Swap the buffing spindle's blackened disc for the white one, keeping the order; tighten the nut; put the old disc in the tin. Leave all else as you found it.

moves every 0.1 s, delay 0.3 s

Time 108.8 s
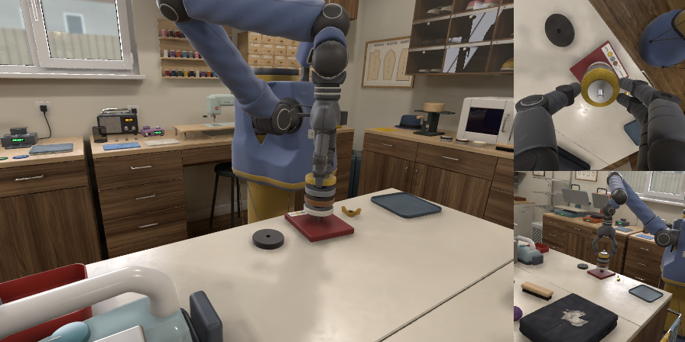C517 R539552423500600500527500596063t500457676i515542678m485543678e445442478

Rt500492500i500506500m500506500
Rm500505500
R500497502i500504500
R500492502
R501484502
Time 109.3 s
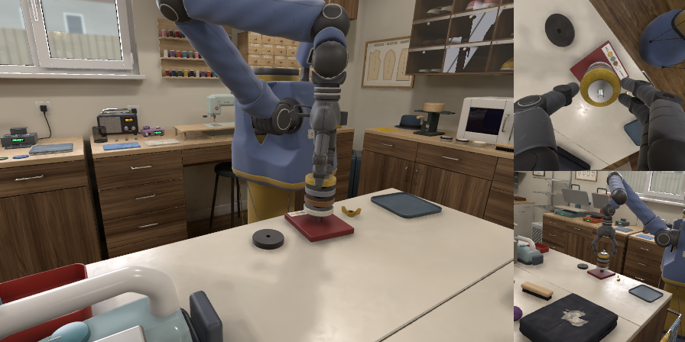C517 R539552423500600500527500596075t500450676i515548678m485549678e445443478

R503473503
R507467506
R519474514
R531488520501500500500
R539501524502500500500
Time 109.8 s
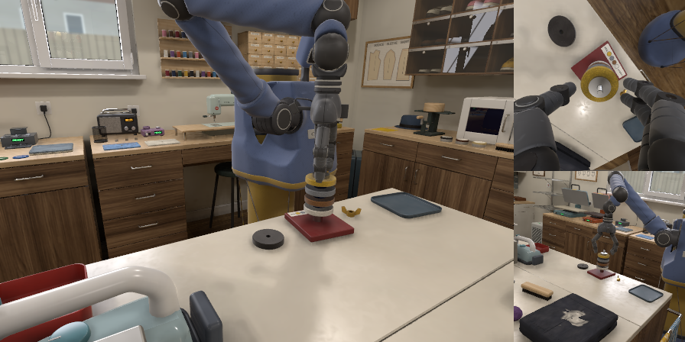C517 R541543424500600500527500596080t500448676i515550678m485550678e447438482

R540511525
R535524523502500499500
R527536519
R518545513
R512548509
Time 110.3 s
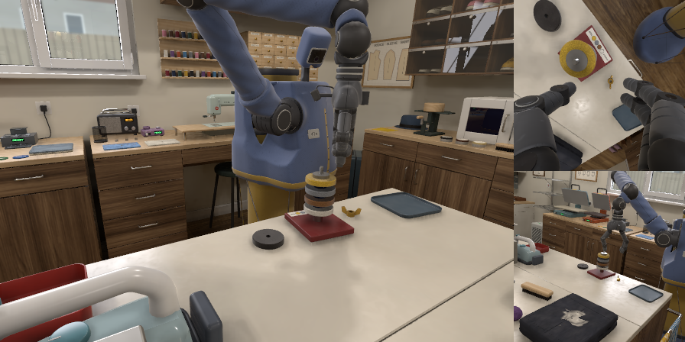C517 R558545435500600502527498596080t500448676i515550678m485550678e459434478

R508545507
R506539506
R504528505
R502517504
R501506502
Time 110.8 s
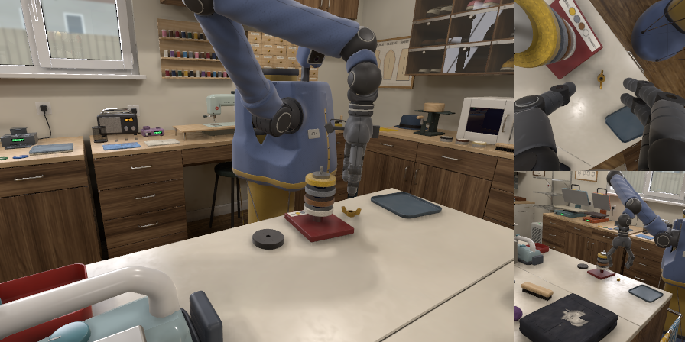C517 R565566439500600503527497596080t500448676i515550678m485550678e465442465

R500501502
hold
hold
R500504501500501500500t500504500i500496500m500496500
R501511500t500512500i500488500m500488500
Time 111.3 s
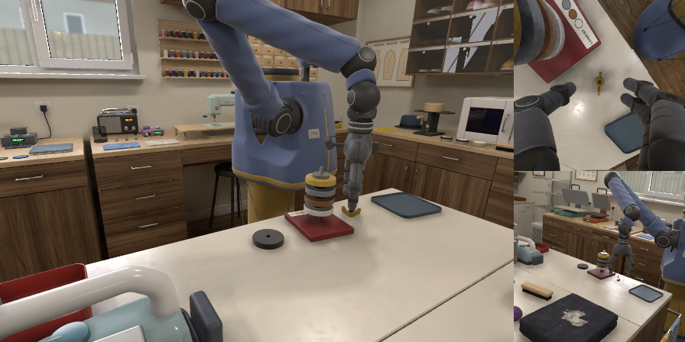C517 R566573440501600503527497596080t500448676i515550678m485550678e466444463

R501519500t500512500i500488500
R500521501t500512500i500488500m500488500
R500517502t500512500i500488500m500487500
R500510502t500512500i500488500m500487500
Rt500502500i500498500m500498500
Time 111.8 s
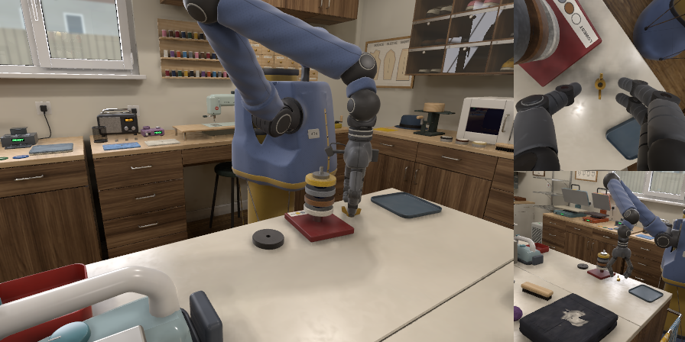C517 R566580439501600503528497596056t500460676i515538678m485539678e468447460

R500501502t500505499i500496499m500496499
Rt500509498i500493498m500493498
Rt500511498i500491498m500491498
hold
Rt500506499i500495500m500495499
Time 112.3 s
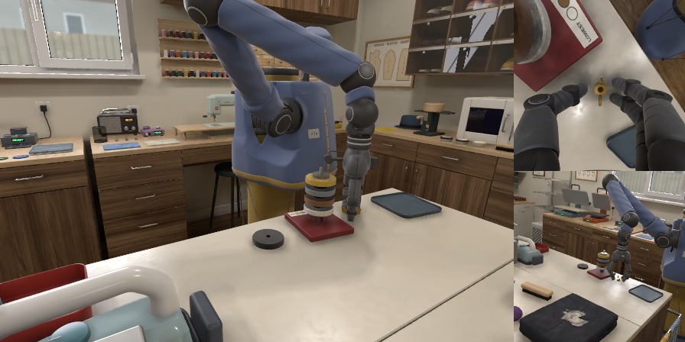C517 R566583440501600502528497596030t500473675i515526677m485525677e468448458

Rt500503500i500498500m500498500
Rt500503500i500497500m500497500
Rt500503500i500497500m500497500
Rt500504500i500497500m500497500
Ri500497500m500497500
Rt500504499i500497499m500497499
R500498501t500504499i500496499m500496499
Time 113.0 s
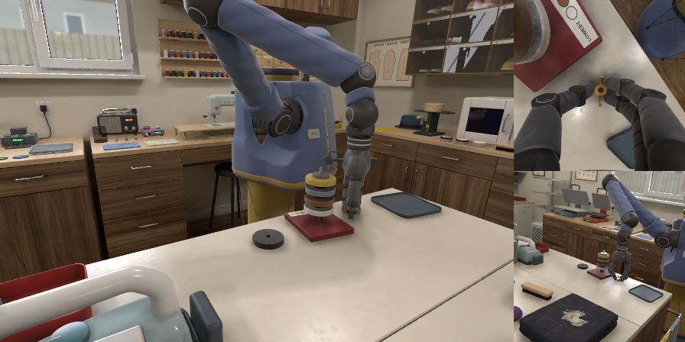C517 R566583440501600503528497596014t500482674i515518676m485518676e468448458

R500497501
R500492501i500497500
R500484502t500504499m500496499
R498471501
R495457498t500505499i500496499
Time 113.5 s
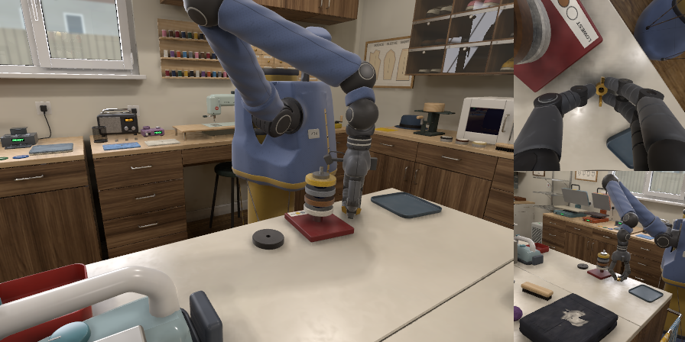C517 R566583439501600503528497596011t500483675i515516676m485517676e468448459

R492448496m500496499
R489446494
R487446493t500506498i500496499m500495499
R486445493
R486446493i500495499
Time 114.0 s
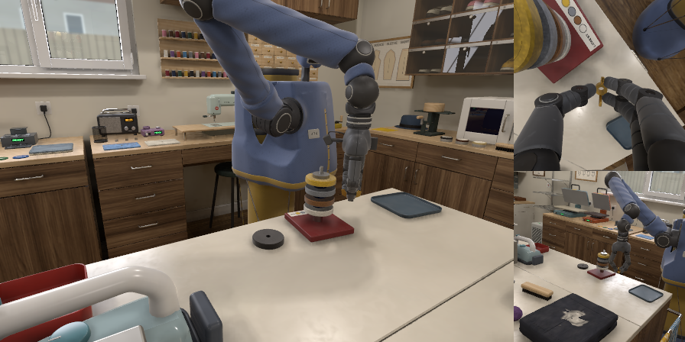C517 R563564438501600503528497596010t500483675i515516677m485516677e461441469

R487449493m500494499
R483461490
R475478485t500506498m500494498
R468497481
R465510480
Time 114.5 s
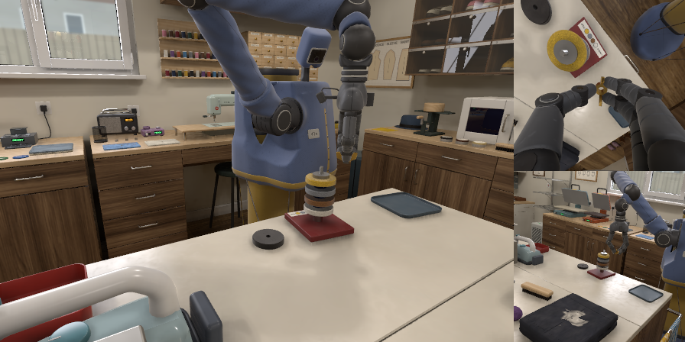C517 R555536433502600503528497596010t500484675i515516677m485516678e456432483

R471514483500499501500
R480511489
R491505496
R497500500
hold
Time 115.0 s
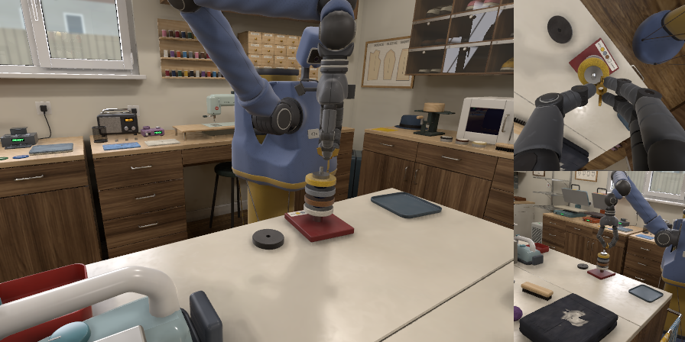C517 R541539424501600504527496596010t500483676i515515677m485515677e448436484

hold
R500499501
R500501501
R500502501
R500503501
